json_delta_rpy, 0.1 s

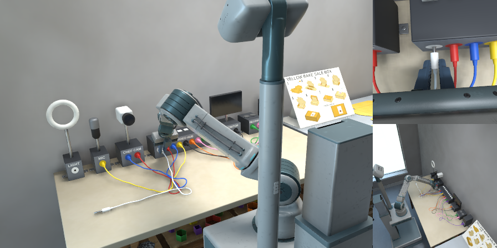R 704 152 56, 49 2 -87, 2 -100 0, 13. Base. Camera -633 593 703, 86 -37 -35, -41 -91 -6

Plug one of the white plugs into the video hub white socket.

{"arm": {"position": {"x": 5.2, "y": 0.2, "z": -0.2}, "grip": 0.00}}
